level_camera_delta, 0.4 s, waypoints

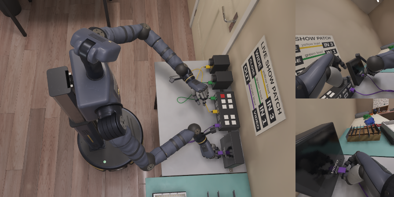R 452 1483 273, 75 66 2, 2 1 -100, 5, tips 12 34 124, 15 62 125, 7 45 63, -10 43 56, -22 42 51. L 336 1331 517, 33 60 -73, -50 77 40, 13, tips 15 -27 124, 16 -67 126, 7 -44 74, -10 -40 66, -21 -39 60. Base. Camera 2322, 3 93 38, 100 -3 0

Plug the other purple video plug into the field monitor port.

R514497508508504501495t509532485i507467483m500500500r500500500l501499501 L501501500500500500499t500500500i500500500m500500500r500500500l500500500 B500500500
